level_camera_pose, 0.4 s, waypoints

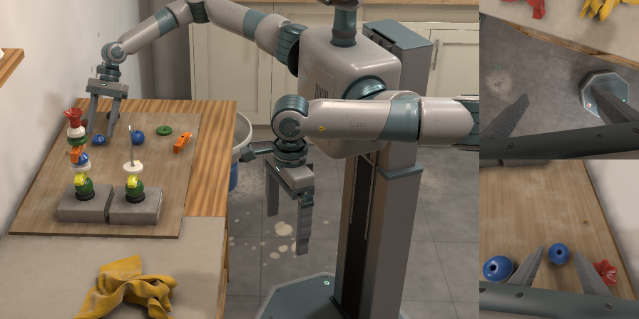R -454 1105 1964, -19 85 -49, -93 1 36, 64. L 96 870 1140, 0 100 0, -38 0 92, 128. Base. Camera 2018, 0 52 85, 100 0 0
R386776741481585451407501536064 L524717535500600500462500592128 B500500500

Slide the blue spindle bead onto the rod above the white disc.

R385781738481585450407500536064
